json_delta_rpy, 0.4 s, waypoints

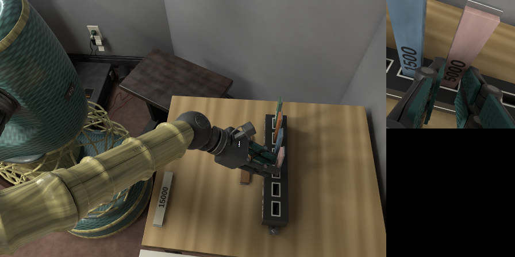R 819 -159 88, 78 5 -62, 7 -100 0, 24. Camera 768 -529 850, -18 50 -85, 98 20 -9

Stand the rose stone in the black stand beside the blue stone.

{"arm": {"position": {"x": -0.5, "y": 0.3, "z": -0.3}, "rotation": {"roll": -0.3, "pitch": 0.4, "yaw": 0.0}, "grip": 0.32}}
